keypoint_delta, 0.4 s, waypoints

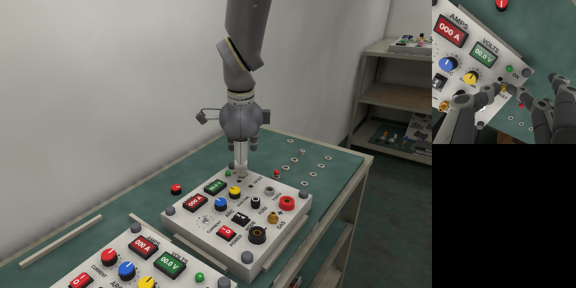R 46 404 626, 1 100 5, 10 -5 99, 10, tips 0 -19 175, 30 98 175, 0 14 178, -30 98 175. Base. Camera 501, -2 48 88, 100 5 0

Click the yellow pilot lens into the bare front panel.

R492506494500499510501500490t500508497i500497501m500489496r500498501 B500500500
